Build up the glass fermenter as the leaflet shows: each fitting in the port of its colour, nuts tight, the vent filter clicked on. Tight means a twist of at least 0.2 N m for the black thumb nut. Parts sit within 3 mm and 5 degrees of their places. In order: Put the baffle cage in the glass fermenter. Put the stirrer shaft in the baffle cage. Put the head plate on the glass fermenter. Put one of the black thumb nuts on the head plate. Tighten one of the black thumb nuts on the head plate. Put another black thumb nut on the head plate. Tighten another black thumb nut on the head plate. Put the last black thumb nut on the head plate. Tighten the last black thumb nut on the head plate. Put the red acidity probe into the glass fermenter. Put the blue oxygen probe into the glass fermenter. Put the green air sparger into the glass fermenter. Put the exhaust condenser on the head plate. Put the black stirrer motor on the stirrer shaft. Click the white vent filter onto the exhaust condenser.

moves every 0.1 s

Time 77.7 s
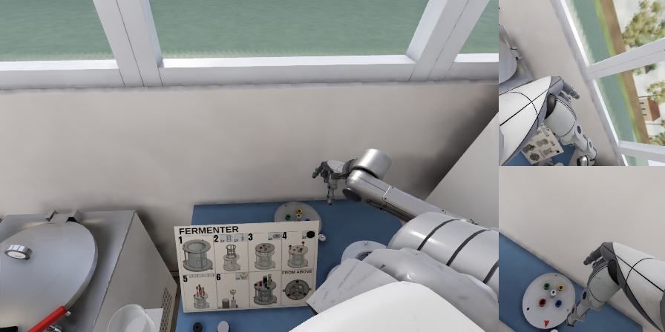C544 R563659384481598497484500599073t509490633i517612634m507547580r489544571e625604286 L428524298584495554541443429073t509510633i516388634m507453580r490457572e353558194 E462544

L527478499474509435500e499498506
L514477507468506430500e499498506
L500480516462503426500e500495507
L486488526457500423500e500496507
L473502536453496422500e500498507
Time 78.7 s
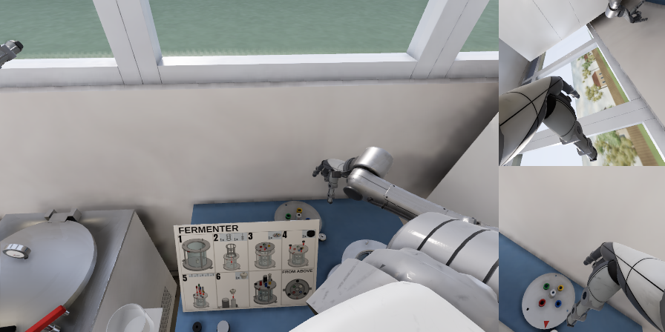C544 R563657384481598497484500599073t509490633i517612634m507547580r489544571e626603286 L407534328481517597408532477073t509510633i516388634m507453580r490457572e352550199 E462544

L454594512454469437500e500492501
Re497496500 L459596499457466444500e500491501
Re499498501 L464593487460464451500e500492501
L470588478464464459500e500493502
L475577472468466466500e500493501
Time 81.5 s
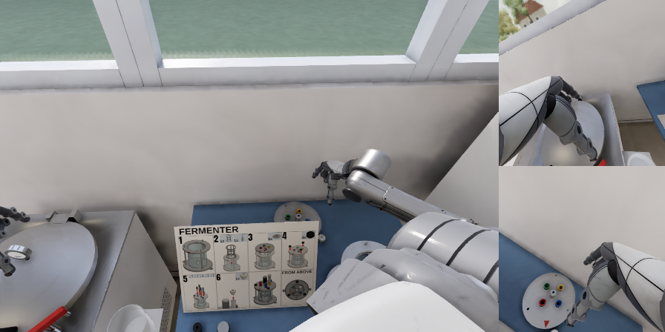C544 R563659384481598497484500599073t509490633i517612634m507547580r489544571e625604286 L381614309517598508543500410073t509510633i516388634m507453580r490457572e352547199 E462544

R497499500 B500500497
R496499500500499500500 B500500497
R495499501 B500501496
R494499501500499500500 B500501495
R493499501500499500500 B500501493
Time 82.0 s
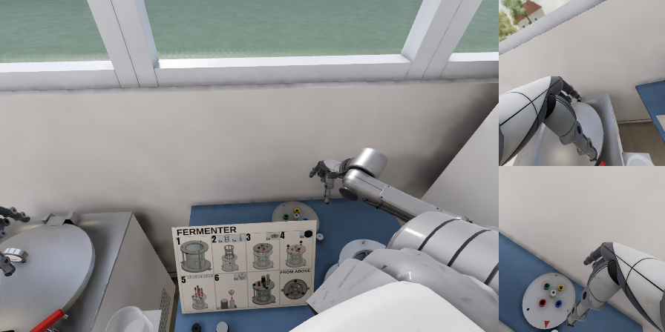C544 R561659385481598496482500598073t509490633i517612634m507547580r489544571e624604288 L381614309517598508543500410073t509510633i516388634m507453580r490457572e352547199 E462544

R492498501500498500500 B500500493
R491499502500498500500 B500501492
R490499503500498500500 B500501491
R489499503500498500500 B500501490
R488498503501498500500 B500501490
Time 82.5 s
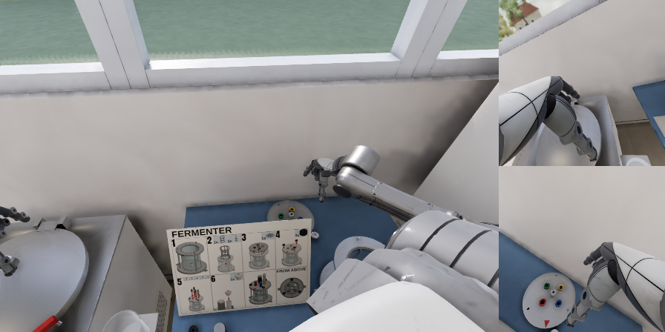C544 R556659387482598495479501598073t509490633i517612634m507547580r489544571e623605292 L381614309517598508543500410073t509510633i516388634m507453580r490457572e353547199 E462544

R487499503501498500500 B500501489
R486499503500498500500 B500501488
R485499503500497500500 B500501487
R485499503500497500500 B500501486
R484498504500497500500 B500501485
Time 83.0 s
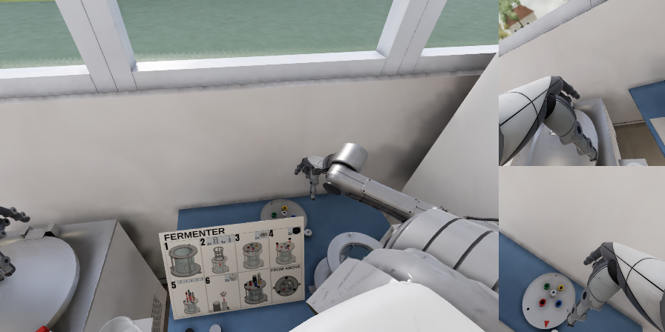C544 R548659389482598495474500597073t509490633i517612634m507547580r489544571e619607297 L381614309517598508543500410073t509510633i516388634m507453580r490457572e353546199 E462544

R483499504500497500500 B500502485
R482499504500497500500 B500502484
R481499503500497500500 B500502483
R480498504500496501500 B500501482
R479498504500496501500 B500501482
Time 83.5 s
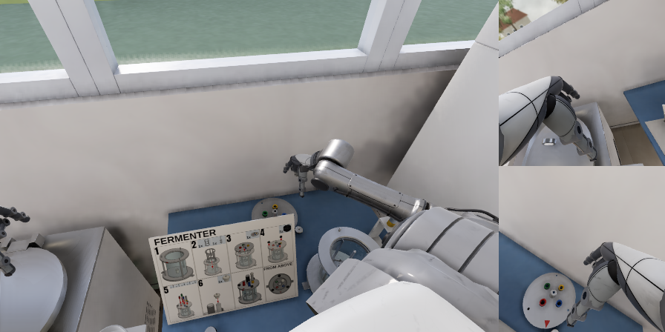C544 R539659392482598493469501595073t509490633i517612634m507547580r489544571e615609304 L381614309517598508543500410073t509510633i516388634m507453580r490457572e353547199 E462544

R479499504501496500500 B500502481
R478499504501496500500 B500502481
R477499503500496500500 B500502480
R476498502500496500500 B500502480
R475499502500496500500 B500502479
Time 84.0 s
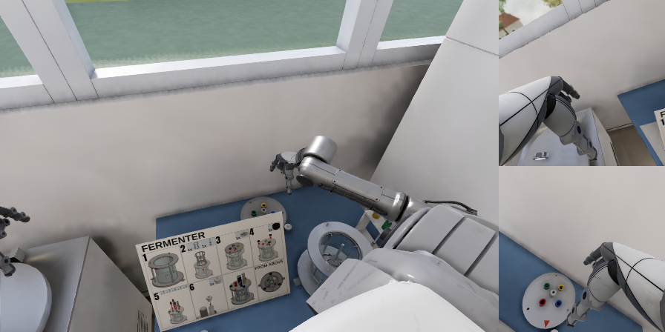C544 R527659394483598493462500592073t509490633i517612634m507547580r489544571e608611311 L381614309517598508543500410073t509510633i516388634m507453580r490457572e353546198 E462544

R474499502500496501500 B500502478
R474498503500496501500 B500502477
R474499502500495500500 B500502477
R473498501500495500500 B500502477
R472499501500495500500 B500502476
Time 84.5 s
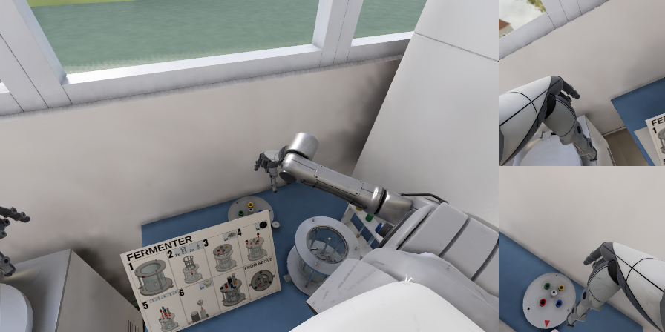C544 R513659395484598491454501589073t509490633i517612634m507547580r489544571e600613319 L381614309517598508543500410073t509510633i516388634m507453580r490457572e353546198 E462544

R472499501501495500500 B500502476
R472499500501495500500 B500502476
R471498499500495501500 B500503475
R470498499500495501500 B500503474
R470499499500495500500 B500502474
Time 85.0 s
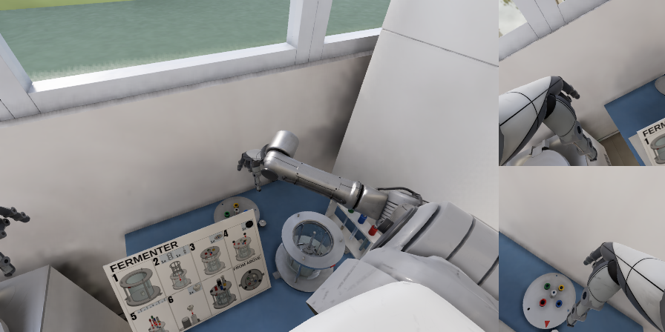C544 R498659396484598490447500585073t509490633i517612634m507547580r489544571e590616325 L382614309517598508543500410073t509510633i516388634m507453580r490457572e353546198 E462544

R470499498500495500500 B500502475
R470498498500495500500 B500502474
R470499497500495500500 B500503474
R470498496501495500500 B500503474
R469498495501495501500 B500503473
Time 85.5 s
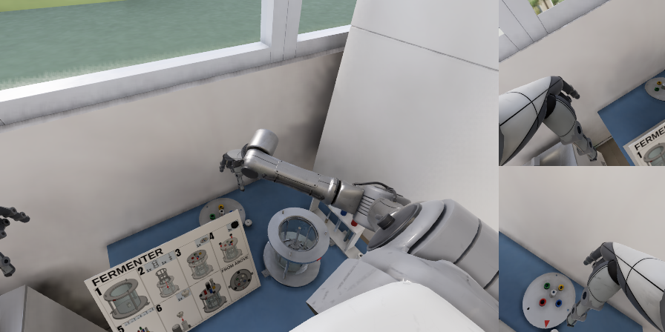C544 R482659395486598488439501579073t509490633i517612634m507547580r489544571e579618331 L382614309517598508543500410073t509510633i516388634m507453580r490457572e353546198 E462544

R468498494500495501500 B500502473
R469499495500495500500 B500502473
R470500495500494500500 B500502473
R470499494500494500500 B500503473
R469499492500495501500 B500503473
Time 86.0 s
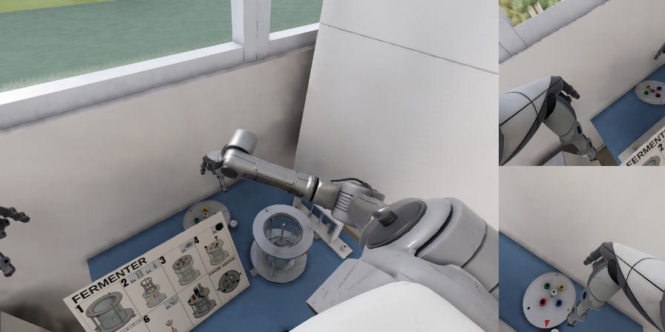C544 R466659392487598486432501573073t509490633i517612634m507547580r489544571e566619335 L382614309517598508543500410073t509510633i516388634m507453580r490457572e353546198 E462544

R469498492501495501500 B500503473
R470498491501495500500 B500502473
R470498491500495500500 B500502473
R471499490500495500500 B500502473
R472499491500495500500 B500503474
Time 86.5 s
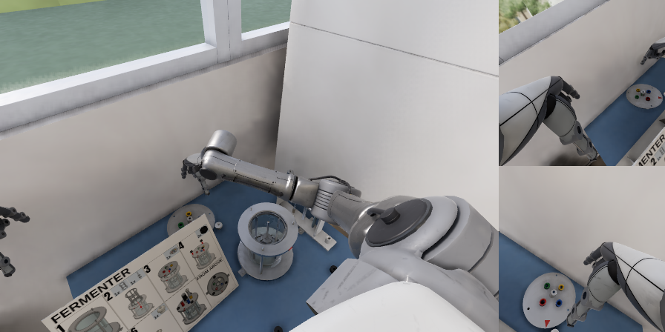C544 R451659388488598486425501566073t509490633i517612634m507547580r489544571e554619338 L382614309517598508543500410073t509510633i516388634m507453580r490457572e353546198 E462544

R471499490500494501500 B500503474
R471499489500494501500 B500503474
R472499488500495500500e476497505 B500502474
R473498488500495500500 B500502474
R474499488500495500500 B500502475
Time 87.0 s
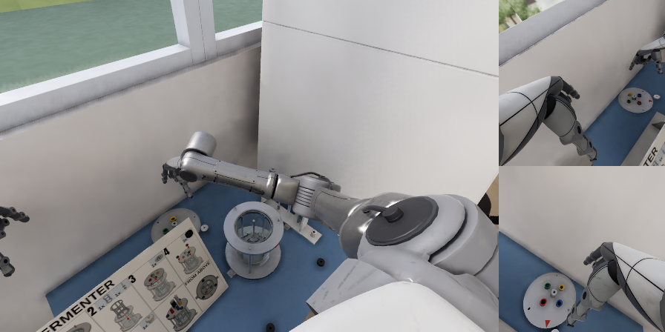C544 R436659383490598484419501559073t509490633i517612634m507547580r489544571e543618340 L382614309517598508543500410073t509510633i516388634m507453580r490457572e353546198 E462544

R474498488500495501500 B501503475
R474498487501495501500 B501502475
R475499487501495500500 B500502475
R475499487500496500500 B499502476
R477499487500496500500 B500503477
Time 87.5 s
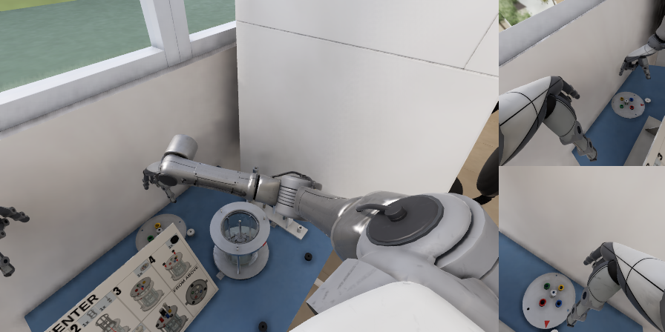C544 R423659377491598484415501552073t509490633i517612634m507547580r489544571e531617340 L382614309517598508543500410073t509510633i516388634m507453580r490457572e354546198 E462544

R477498485500495501500 B500502477
R478498486500495501500 B500502477
R479499487500496500500 B500502478
R480499487500496500500 B500502479
R480499486500496500500 B500502479
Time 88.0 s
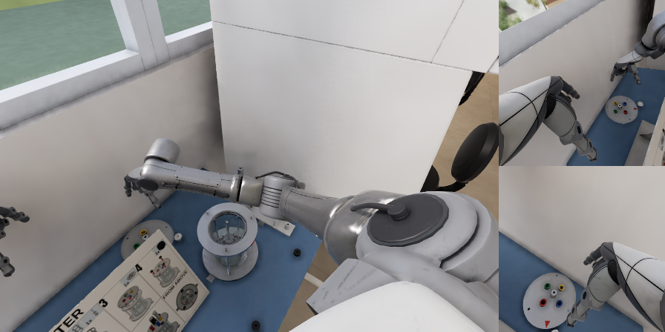C544 R411659370492598483411501545073t509490633i517612634m507547580r489544571e521616338 L382614309517598508543500410073t509510633i516388634m507453580r490457572e354546198 E462544

R481498486500496501500 B500502479
R482499486500496501500 B500502480
R483499487501496500500 B500502481
R484499487501497500500 B500502482
R485499487500497500500 B500501482
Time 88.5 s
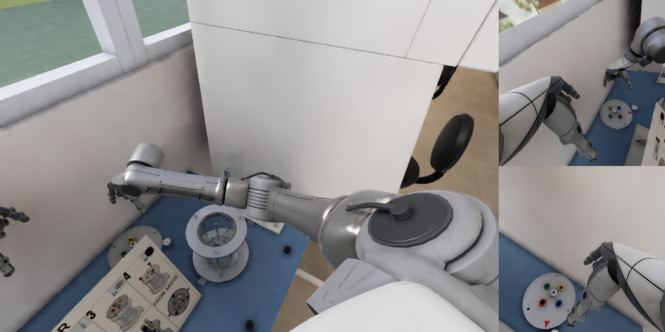C544 R401659363493598483408500539073t509490633i517612634m507547580r489544571e513614337 L382614309517598508543500410073t509510633i516388634m507453580r490457572e354546198 E462544

R485498487500497500500 B500501483
R486498488500496500500 B500502483
R487499489500497501500 B500502484
R488499489500497501500 B500501485
R489499489500497500500 B500501486
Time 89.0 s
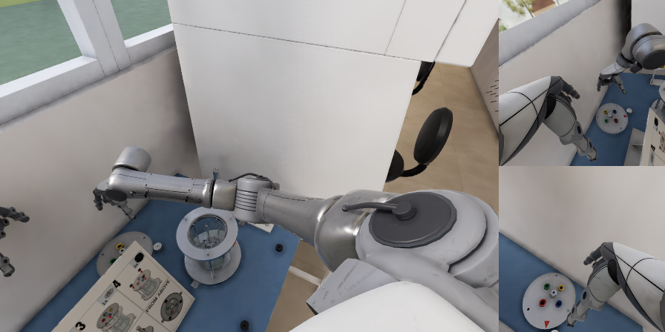C544 R395659358494598482406500534073t509490633i517612634m507547580r489544571e507613335 L382614309517598508543500410073t509510633i516388634m507453580r490457572e354546199 E462544

R490499489500497500500 B500501487
R490498490 B500501487
R491498491500498501500 B500501488
R492498491500498501500 B500501489
R493499491500498500500 B500501490
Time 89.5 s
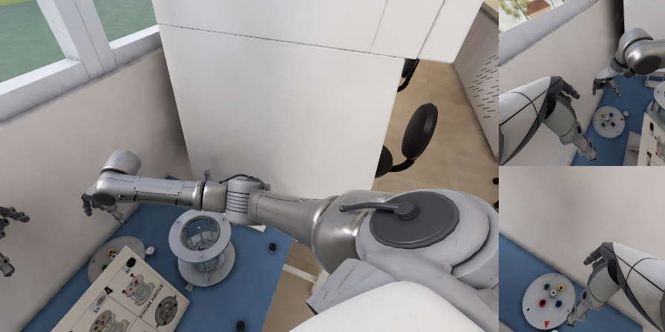C544 R388659353495598482404500529073t509490633i517612634m507547580r489544571e501612332 L382614309517598508543500410073t509510633i516388634m507453580r490457572e354546198 E462544

R494499492500498500500 B500501491
R495499493500498500500 B500501492
R495499494 B500501492
R496499494500499500500 B500501493
R497499495500499500500 B500501494
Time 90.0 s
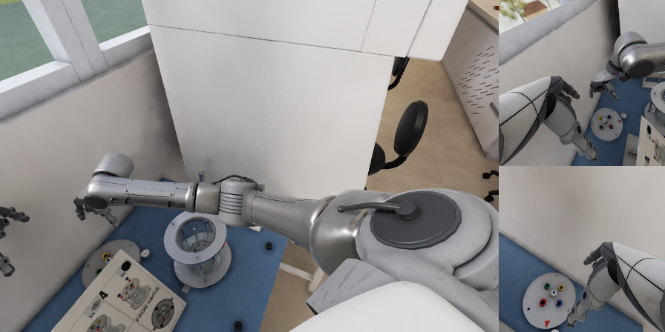C544 R385659350496598482404501527073t509490633i517612634m507547580r489544571e498611331 L382614309517598508543500410073t509510633i516388634m507453580r490457572e354546199 E462544

R498498496 B500500495
R498498496500499500500 B500500496
R499499497 B500500497
R500499498
B500500499
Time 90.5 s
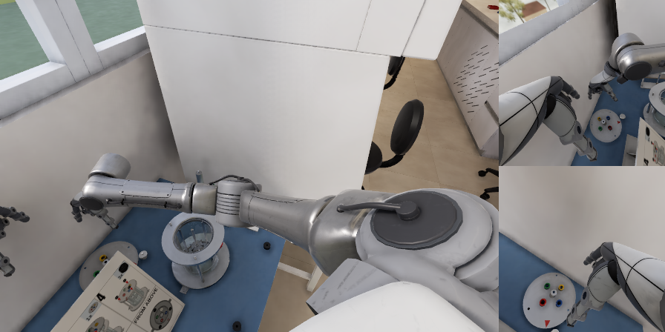C544 R384659348496598482403501526073t509490633i517612634m507547580r489544571e496610330 L382614309517598508543500410073t509510633i516388634m507453580r490457572e354546199 E462544

R501499499
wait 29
E504500
E523502
E554503
E587505
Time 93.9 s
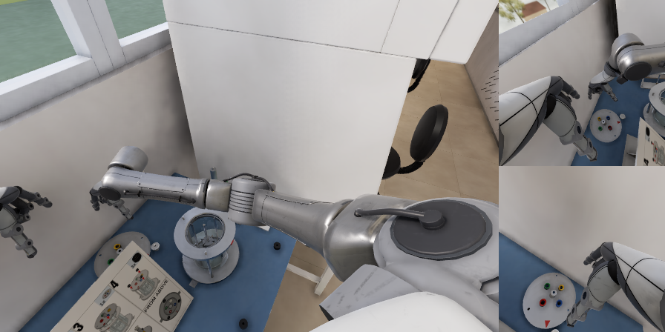C545 R398659361494598482407501537073t509490633i517612634m507547580r489544571e508610330 L392614322518598506532500405073t509510633i516388634m507453580r490457572e351546216 E469544

E607506
E608507
E588505
hold
hold
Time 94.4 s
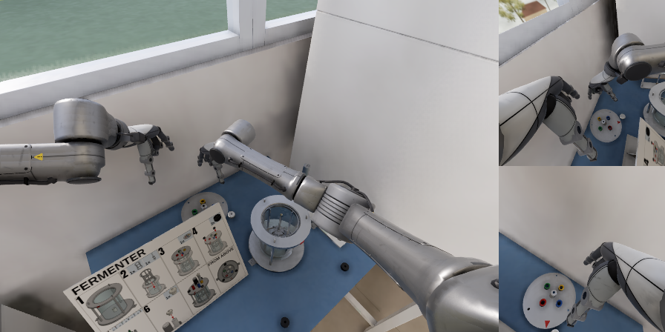C546 R468658393487598487433501574073t509490633i517612634m507547580r489544571e553609317 L445613361519598497487500401073t509510633i516388634m507453580r490457572e362545284 E495546

hold
hold
hold
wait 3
R501507498t501505500i500493501 L501507506t501495501i500508502
R502515499t501508501i499489501 L501517515t501492501i500512502
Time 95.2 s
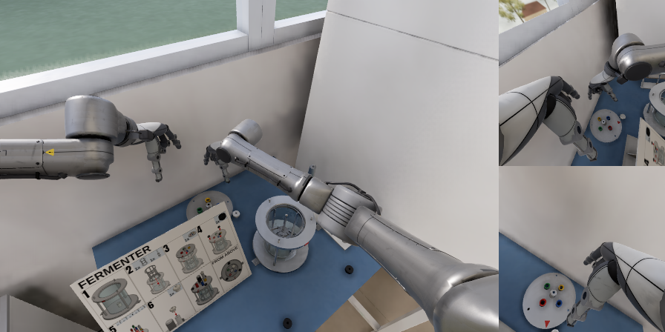C546 R471659394486598487434501575071t509491633i517610635m507547580r489544571e554609316 L447614363519598497485500401072t509509633i516389634m507453580r490457572e363546287 E496546

R502520499t502510501i500487501 L501528525t502489500i500514501
R502520500t502510500i500489499 L500534532t502489500i500511499
R501519499t502510499i500489496 L500540534t502490499i500509496
R502516498501500501500t502510496i500490492 L500542532t502491496i500509493e520527521
R501509498t502509493i500490490 L500545528t502490493i500510490
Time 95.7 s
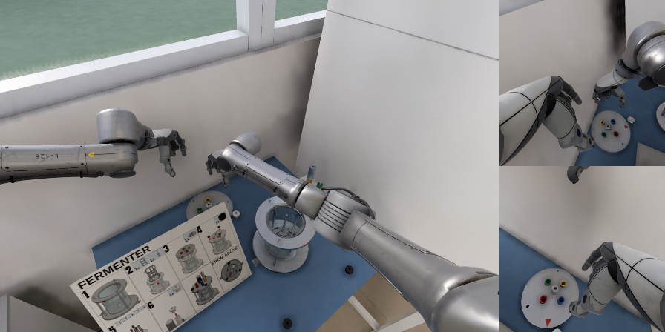C546 R471669393486598487434500575044t512508633i516590631m507547580r489544571e552612313 L447632378519598496485499401045t512492633i516409632m507453580r490457572e371557295 E496546

R502502498t502510491i500491492 L501547523t502490490i500510491
Rt502510492i500490496 L501551516t503490492i501510495
Rt502510495i500496499 L500553510t502490495i500504498
Rt502508498i501496500 L500552504t501492498i500504500
Rt499498502i500498499 L501548500501500500500t499501503i500503499r500500499e516535501
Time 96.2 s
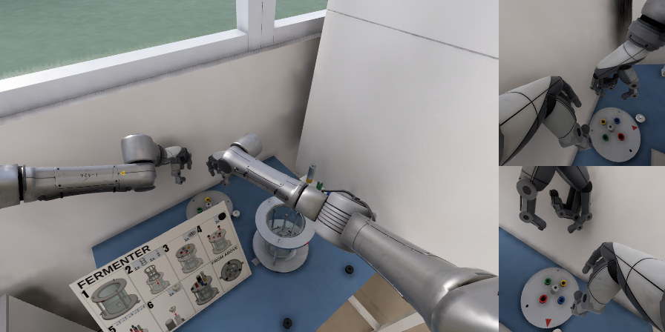C547 R471670393486598488434500575024t515523623i517578624m507547580r489544571e552612313 L447657386519598496485499401023t515477622i517421623m507453580r490457572e379575300 E496546

Rt499496503i501496499m500500497r500500497 L501538498t499495502i502512497m500500497r500500497
Rt499495499i500498500m500499500r500499500 L501526499t499505499i500502500m500499500r500499500
Rt501502497m500500501r500500501 L501514499t500500497i500499501
Lt500502498i499495502r500500501
Rt501504499 Lt501496500
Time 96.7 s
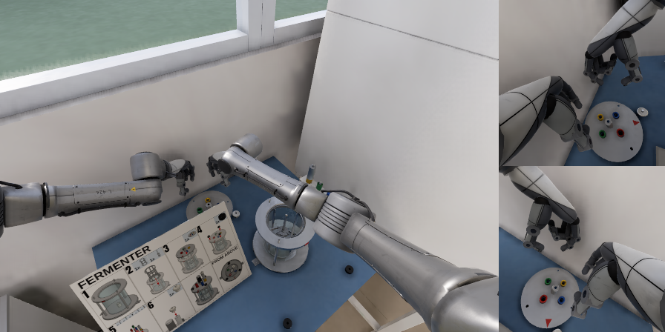C546 R471670393486598488434500575024t515521622i517575624m507547580r489543571e551612313 L447670386519598497484500401024t515478622i517425623m507453580r490456571e383584299 E496546

Rt500502500 Lt501491499i501507498m500500499r500500499
Rt500503500i500497499m500500498r500500499 Lt500499500i500499500m500501500r499500500
Rt500501500i500501500m500499500r500500499 Lt500499500i500499500
Ri500501500 Lr500500501
Rt501502500m500500501
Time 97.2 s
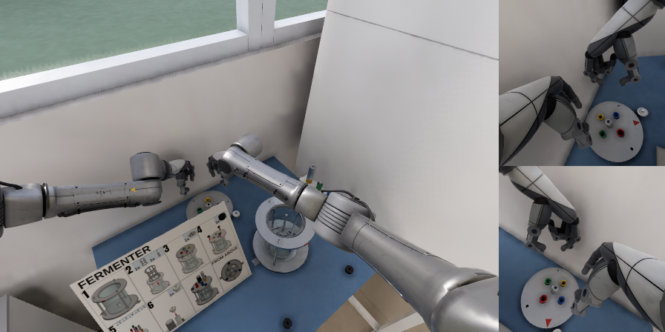C546 R471670393486598488434500575021t515524622i517575623m507547580r489544571e551612313 L447670386519598497485500401019t516474622i517425623m507453580r489457571e382584299 E496546

R502499498r500500501 L502499498
R503499498 L503498498
hold
hold
hold
L501499499
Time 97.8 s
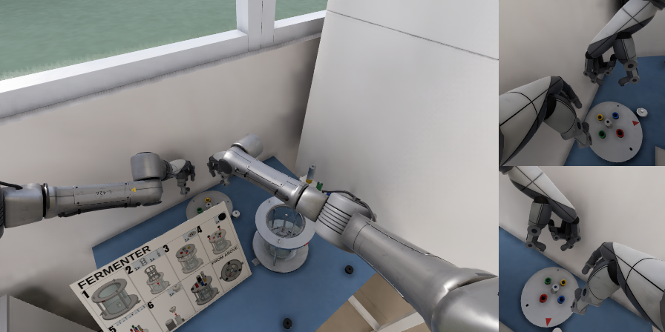C546 R472670393486598488434500575020t516525622i517576623m507547580r489544572e552612313 L447670386519598497485500401019t516474622i517425623m507453580r489456572e382584299 E496546

R500498499e503489509
Re510481515
R502498499e512476518
Re510475518
Re507474518
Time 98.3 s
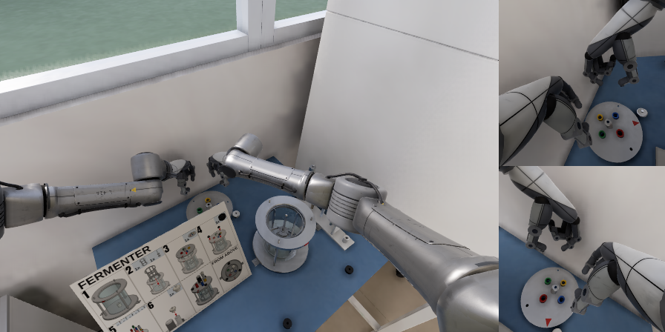C546 R471670393486598488434500575020t516526622i517576623m507547580r489544572e557605319 L447670386519598497485500401019t516474622i517425623m507453580r489456572e383584299 E496546

Re504474517
Re502473516
Re499478512
L501499499
hold
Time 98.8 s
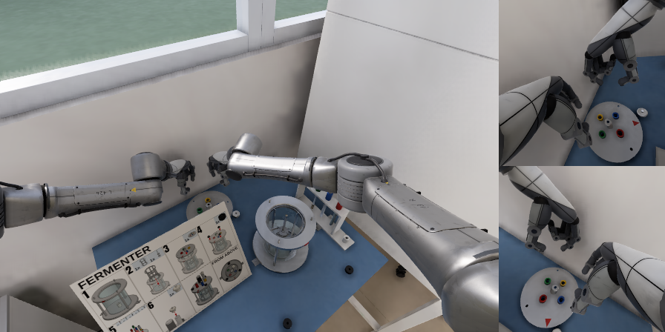C546 R471670393486598488434500575020t516526622i517576623m507547580r489544572e560594325 L447670386519598497485500401019t516474622i517425623m507453580r489456572e383584299 E496546

hold
hold
Le504494507
Le505485511
Le506479514
Le507479514
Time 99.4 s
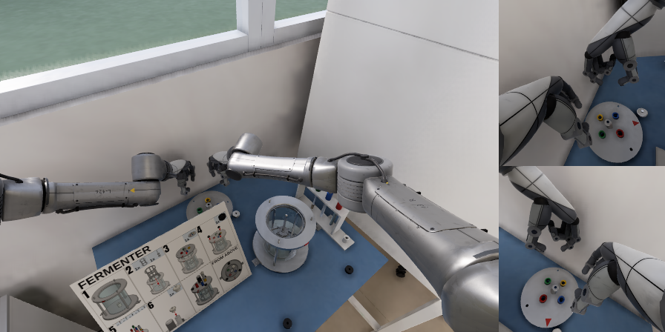C546 R471670393486598488434500575020t516526622i517576623m507547580r489543572e560594325 L447670386519598497485500401019t516474622i517425623m507453580r489456572e383580302 E496546

Le507482512
hold
hold
hold
hold
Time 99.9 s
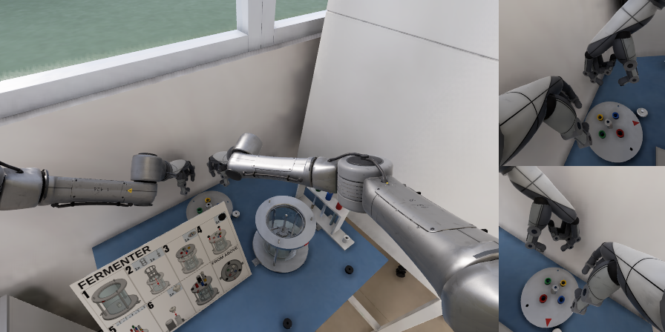C546 R471670393486598488434500575020t516526622i517576623m507547580r489544572e560594325 L447670386519598497485500401019t516474622i517425623m507453580r489456572e384575304 E496546

R501502498e496501501 L501502499e504502504
R501508498e496508501 L501508499e504508504
R502515498e496516501 L501516499e504517503
R501522499e494521499 L501522499e504524502
R501526499e493524499 L501526499e505527502
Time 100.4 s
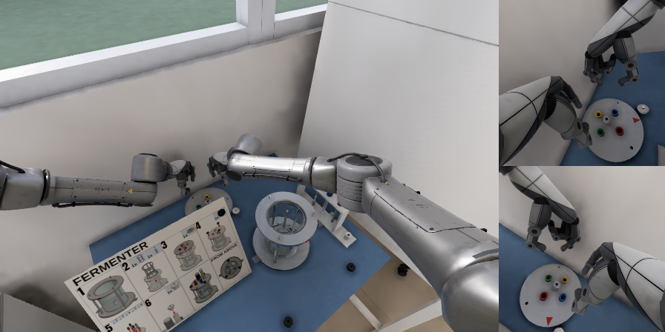C546 R471671393486598488434500575020t516526622i517576623m507547580r489544572e560594325 L447671386519598497485500401019t516474622i517425623m507453580r489456572e385575305 E496546

R501525498e494524499 L501525499e504526502
R501522498e496523500 L501522498e503524502
R501520498e496522500 L502521498e503524502
R502520498e496522500 L502520498e503523502
R502520498e496521500 L501520499e503522502
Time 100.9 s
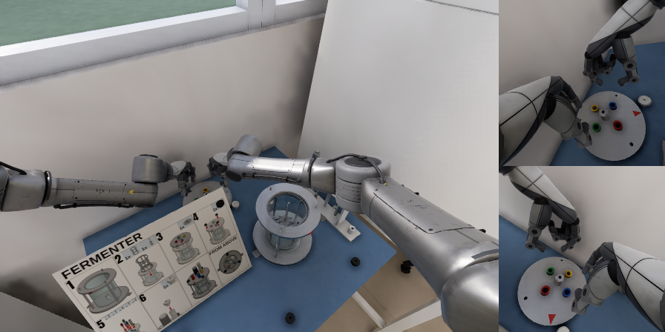C546 R472672393486598488434500575020t516526622i517576623m507547580r489544572e559594325 L447672386519598497485500401019t516474622i517425623m507453580r489456572e385575304 E496546

R501519498e496520500 L501519499e503521502
R501519498e495520500 L501520499e503521502
R501518498e496519500 L501518498e503520502
R501513498e498517502 L501513499e502516503
R501506499e499511502 L501506499e501509503
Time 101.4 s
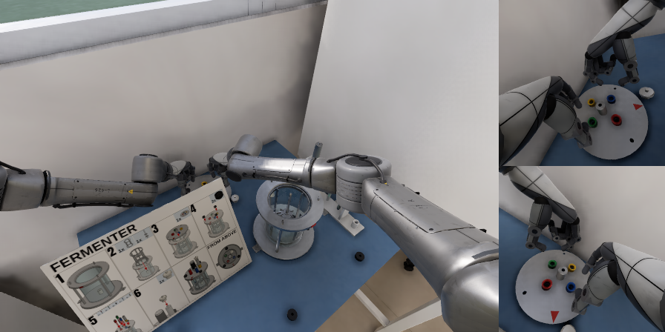C547 R471671393486598488434500575020t516526622i517576623m507547580r489544572e559593325 L447671386519598497485500401019t516474622i517425623m507453580r489456572e385575304 E496546

Le502503503
hold
hold
hold
R498507497 L503507500
